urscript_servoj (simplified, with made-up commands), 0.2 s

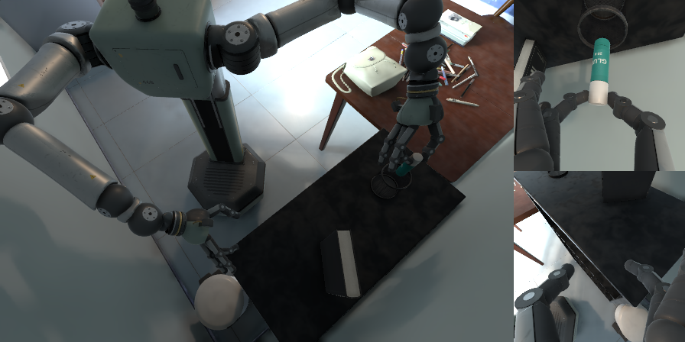R joints 108 2 -121 81 -4 26 -170, 547 257 79, -6 79 -61, 100 8 0, 69, tips 0 -44 145, 23 102 129, 0 43 146, -23 102 129. L joints 80 125 -57 106 -67 11 6, 353 705 210, 68 19 -71, -27 96 0, 19, tips 0 17 144, 23 -77 146, 0 -19 146, -23 -77 145. Torso joints 809. Camera 667 372 793, -39 -9 -92, -10 99 -6
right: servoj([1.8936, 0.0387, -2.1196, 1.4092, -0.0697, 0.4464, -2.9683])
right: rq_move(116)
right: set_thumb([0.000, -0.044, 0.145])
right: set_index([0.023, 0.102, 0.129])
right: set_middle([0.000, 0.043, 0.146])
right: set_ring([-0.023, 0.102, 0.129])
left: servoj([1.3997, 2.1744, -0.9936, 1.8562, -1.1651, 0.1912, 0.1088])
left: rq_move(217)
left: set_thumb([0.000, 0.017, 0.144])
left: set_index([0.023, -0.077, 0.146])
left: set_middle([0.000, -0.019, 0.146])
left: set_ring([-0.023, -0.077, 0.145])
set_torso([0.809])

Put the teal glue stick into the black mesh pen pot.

right: rq_move(115)
right: set_index([0.023, 0.101, 0.130])
right: set_ring([-0.023, 0.101, 0.130])
left: servoj([1.4265, 2.1902, -1.0681, 1.8852, -1.1158, 0.1701, 0.1067])
left: rq_move(248)
left: set_thumb([0.000, 0.007, 0.140])
left: set_middle([0.000, -0.002, 0.139])
